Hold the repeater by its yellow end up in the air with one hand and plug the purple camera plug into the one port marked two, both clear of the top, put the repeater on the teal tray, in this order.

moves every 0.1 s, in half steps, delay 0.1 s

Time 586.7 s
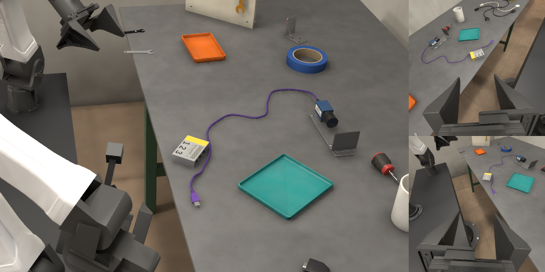C537 R482680448506550586595522480075 L459681570563562454436509424075

hold
R500502500498496498500 L504500498502504496500
R500506502497488494500 L508498497509512493500
R500512502493480487500 L513496495513522489500
R502516504490474483497 L517494492518528486500
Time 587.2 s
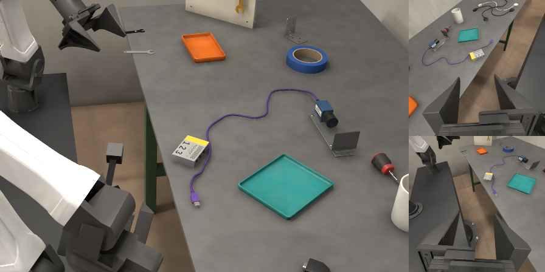C537 R482681448502552586597519487075 L461680569562562452431514429075

R502516504490472483500 L519496492520532482500
R504516504490472483500 L519496490522532482500
R504516502490472483500 L521496492522532482500
R504516502490472481500 L521498490520532480500
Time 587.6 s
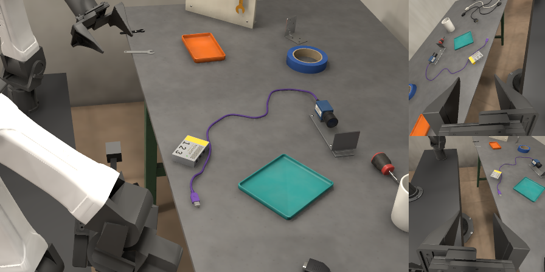C537 R482684449492557582600508505072 L464680567558563448420531449075

R506514503490470481500 L521500490520532480500
R506512503492470481497 L519502490520532480500
R506512503492470481500 L521504492520532480500
R506514503494472483500 L521506492518532480500
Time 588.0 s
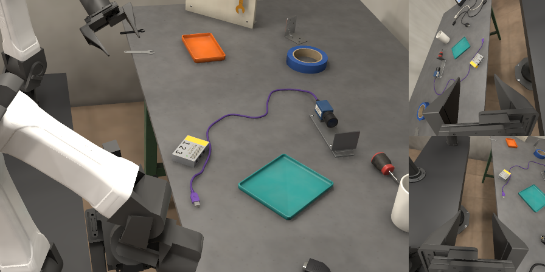C537 R482686450483563576597496524069 L468681565554563444417548472075

R508512503494470483500 L521508492518532480500
R508514501494470483500 L521510492518532480500
R510514501494470481500 L521512492516532480500
R510514503494470481497 L521512490516534478500
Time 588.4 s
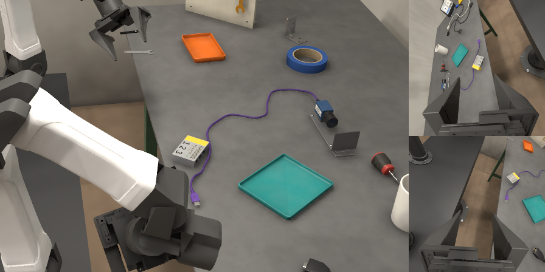C537 R483689450476568569589487544069 L472683564550563440420560497075

R510514503494470483500 L521514492516532478500
R510516503496468483500 L521514492516532478500
R512516503496468483500 L521514492516532478500
R512516505496468483500 L523514492516534478500
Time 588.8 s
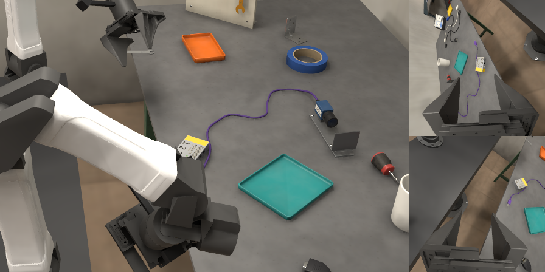C537 R485691450470573561576480562066 L475686562546563437432570521075

R512514505496470483500 L521516492514532477500
R512512505498468486497 L521516492514532477500
R512512505498468486500 L521514492514532477500
R513512505498468486500 L523510494514532477500
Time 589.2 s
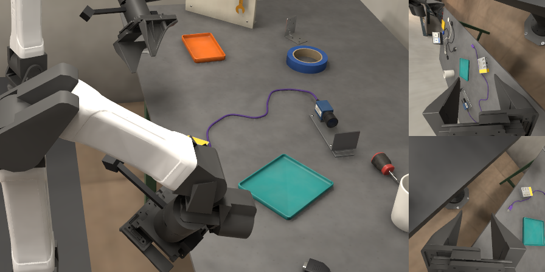C537 R487694451465577553559475576063 L479688560541563434450576541075

R513512505498468486500 L521512494514534477500
R515512508498468486500 L519512492514534477500
R513510507498468486500 L519512492512532477500
R513510507498466486497 L521512492512532477500
